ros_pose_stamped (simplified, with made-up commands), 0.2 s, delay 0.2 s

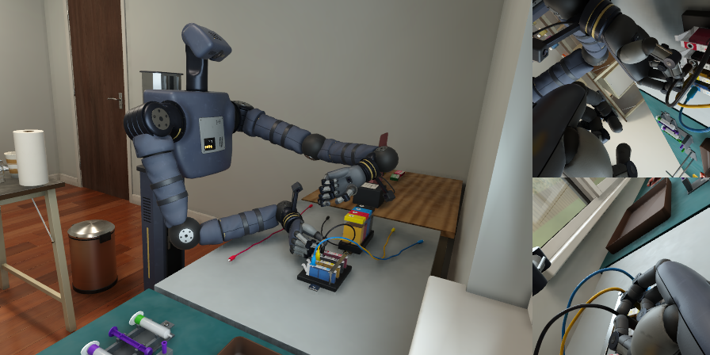R 583 -104 69, 98 -10 -17, -9 -100 2, 0, tips 18 39 106, 19 52 108, 6 45 62, -10 43 56, -22 42 50. L 580 -94 187, 3 -97 -22, 90 -6 42, 5, tips 18 -32 106, 18 -62 108, 6 -44 74, -10 -41 66, -21 -39 60. Base. Camera 858 -922 469, -48 84 -25, 86 51 6
right_pose: {position: {x: 0.5834, y: -0.1044, z: 0.0695}, orientation: {x: 0.766, y: -0.030, z: 0.641, w: 0.038}}
right_gripper: {position: 0.0000}
right_thumb: {thumb_x: 0.0175, thumb_y: 0.0389, thumb_z: 0.1062}
right_index: {index_x: 0.0193, index_y: 0.0517, index_z: 0.1076}
right_middle: {middle_x: 0.0063, middle_y: 0.0448, middle_z: 0.0624}
right_ring: {ring_x: -0.0100, ring_y: 0.0432, ring_z: 0.0557}
right_little: {little_x: -0.0220, little_y: 0.0419, little_z: 0.0505}
left_pose: {position: {x: 0.5799, y: -0.0940, z: 0.1866}, orientation: {x: 0.654, y: 0.427, z: -0.323, w: 0.534}}
left_gripper: {position: 0.0055}
left_thumb: {thumb_x: 0.0176, thumb_y: -0.0321, thumb_z: 0.1063}
left_index: {index_x: 0.0179, index_y: -0.0615, index_z: 0.1076}
left_middle: {middle_x: 0.0064, middle_y: -0.0436, middle_z: 0.0740}
left_ring: {ring_x: -0.0097, ring_y: -0.0405, ring_z: 0.0661}
left_little: {little_x: -0.0215, little_y: -0.0393, little_z: 0.0597}
base: {forward: 0.0000, left: 0.0000, turn_left: 0.000}

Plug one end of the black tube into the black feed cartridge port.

right_pose: {position: {x: 0.5815, y: -0.1054, z: 0.0456}, orientation: {x: 0.777, y: -0.028, z: 0.628, w: 0.038}}
right_thumb: {thumb_x: 0.0215, thumb_y: 0.0639, thumb_z: 0.0878}
right_index: {index_x: 0.0245, index_y: 0.0298, index_z: 0.0892}
right_middle: {middle_x: 0.0063, middle_y: 0.0443, middle_z: 0.0628}
right_ring: {ring_x: -0.0103, ring_y: 0.0426, ring_z: 0.0559}
right_little: {little_x: -0.0215, little_y: 0.0415, little_z: 0.0508}
left_pose: {position: {x: 0.5805, y: -0.0943, z: 0.1859}, orientation: {x: 0.654, y: 0.428, z: -0.323, w: 0.533}}
left_gripper: {position: 0.0057}
left_thumb: {thumb_x: 0.0177, thumb_y: -0.0319, thumb_z: 0.1064}
left_index: {index_x: 0.0177, index_y: -0.0617, index_z: 0.1076}
left_middle: {middle_x: 0.0063, middle_y: -0.0437, middle_z: 0.0739}
left_little: {little_x: -0.0210, little_y: -0.0386, little_z: 0.0595}
